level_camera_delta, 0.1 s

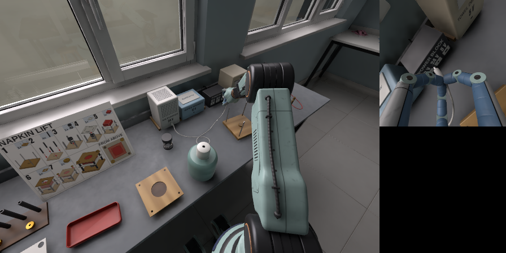R 229 612 804, -14 73 67, 54 62 -57, 2, tips 0 -6 131, 9 4 133, -9 3 133. Base. Camera 720, 0 74 68, 100 0 0

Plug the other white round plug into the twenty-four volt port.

R506533510500485503498t500502498i491496494m509497494 B500500500
